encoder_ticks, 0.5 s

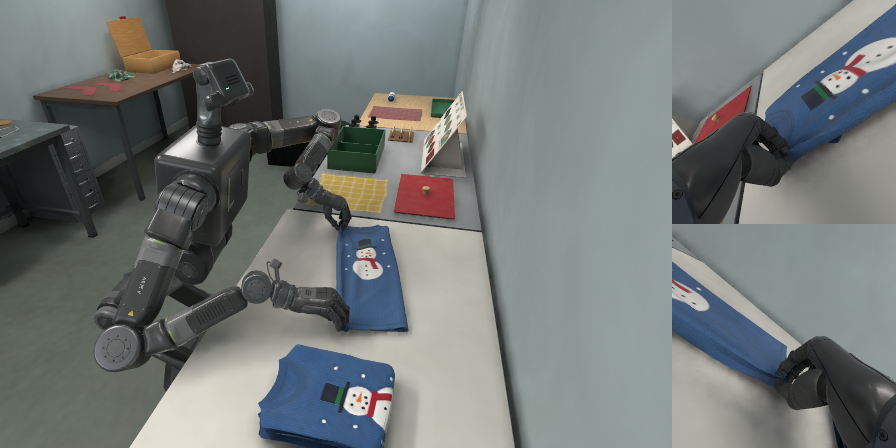R joints -12 48 8 139 -162 47 -146, 440 -293 21, 50 6 -87, 86 9 50, 0, tips 16 45 122, 21 59 126, 4 57 125, -12 51 122, -27 53 109. L joints 101 40 -111 143 -147 95 -66, 396 128 23, 14 1 -99, -98 -10 -14, 0, tips 16 -44 122, 19 -59 125, 4 -57 125, -12 -53 122, -28 -54 109. Torso joints 182. Base. Camera 511 -1007 747, -9 84 -53, 99 11 1
1915,2589,2135,3627,199,2587,388,0,16,45,122,21,59,126,4,57,125,-12,51,122,-27,53,109,3198,2504,785,3679,371,3128,1293,0,16,-44,122,19,-59,125,4,-57,125,-12,-53,122,-28,-54,109,182,0,0,2048

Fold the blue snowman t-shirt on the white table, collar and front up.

2016,2629,2096,3614,245,2648,401,0,19,69,109,20,40,117,4,47,121,-12,51,122,-27,53,109,3232,2521,810,3657,405,3105,1256,0,19,-69,109,20,-40,118,5,-50,121,-12,-53,122,-28,-54,109,182,0,0,2048
